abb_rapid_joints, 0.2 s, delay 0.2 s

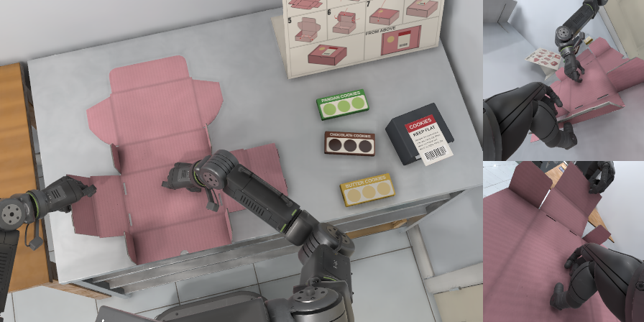R joints 23 21 -45 88 51 -59 -35, 460 -28 0, 0 0 -100, 35 94 1, 18, tips 14 18 91, 14 60 91, 5 37 62, -8 34 56, -18 33 50. L joints 13 43 -20 99 86 -64 -58, 462 200 94, 8 -22 -97, -33 91 -24, 19, tips 14 -17 90, 14 -61 91, 5 -37 62, -8 -34 56, -18 -33 50. Torso joints 798. Base. Camera 83 -89 1402, 28 -7 -96, -23 -97 0
T_ROB_R: MoveAbsJ [23.3,21.2,-45.0,88.3,51.1,-58.9,-34.8], vmax, fine, tool0;
T_ROB_R: g_MoveTo 18.2;
T_ROB_R: Set_thumb [13.7,17.6,90.6];
T_ROB_R: Set_index [13.9,60.3,91.2];
T_ROB_R: Set_middle [5.1,36.6,62.3];
T_ROB_R: Set_ring [-8.5,34.0,55.8];
T_ROB_R: Set_little [-18.2,33.0,50.1];
T_ROB_L: MoveAbsJ [12.6,43.4,-19.9,98.7,86.1,-63.6,-58.2], vmax, fine, tool0;
T_ROB_L: g_MoveTo 19.1;
T_ROB_L: Set_thumb [13.8,-17.3,90.4];
T_ROB_L: Set_index [13.9,-61.4,91.2];
T_ROB_L: Set_middle [5.1,-36.5,62.3];
T_ROB_L: Set_ring [-8.4,-34.0,55.7];
T_ROB_L: Set_little [-17.6,-33.2,50.3];
Set_torso [797.6];
Set_base [0.0,0.0,0.0];

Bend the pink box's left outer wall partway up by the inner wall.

T_ROB_R: MoveAbsJ [23.3,21.1,-45.2,87.3,51.2,-58.7,-35.4], vmax, fine, tool0;
T_ROB_R: g_MoveTo 20.3;
T_ROB_R: Set_thumb [12.9,17.7,91.2];
T_ROB_R: Set_index [12.9,63.9,94.1];
T_ROB_R: Set_middle [5.0,36.6,62.8];
T_ROB_R: Set_little [-18.0,33.0,50.1];
T_ROB_L: MoveAbsJ [17.9,39.2,-25.3,106.6,77.2,-64.1,-43.4], vmax, fine, tool0;
T_ROB_L: g_MoveTo 18.1;
T_ROB_L: Set_thumb [14.5,-18.1,90.6];
T_ROB_L: Set_index [13.9,-60.7,91.4];
T_ROB_L: Set_middle [5.1,-36.5,62.8];
T_ROB_L: Set_ring [-8.5,-34.0,55.9];
T_ROB_L: Set_little [-17.3,-33.3,50.4];
